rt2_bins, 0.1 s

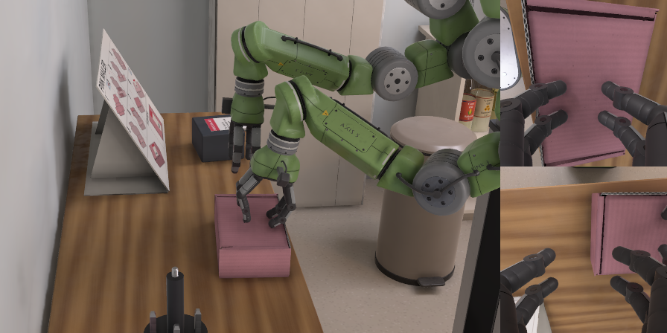R 465 -133 134, 7 7 -100, -2 100 7, 60, tips 18 -37 147, 18 38 147, -18 38 147, -18 -38 147. L 440 11 84, 24 0 -97, 97 1 24, 36, tips 19 26 147, 18 -26 146, -18 -26 146, -18 25 146. Base. Camera 595 1362 866, -9 -89 -45, -100 8 3

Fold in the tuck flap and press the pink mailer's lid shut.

0 128 128 128 128 128 128 153 128 122 128 128 133 128 128 133 128 128 123 128 127 128 136 128 128 128 255 128 124 126 128 134 125 128 133 125 128 123 125 128 128 128
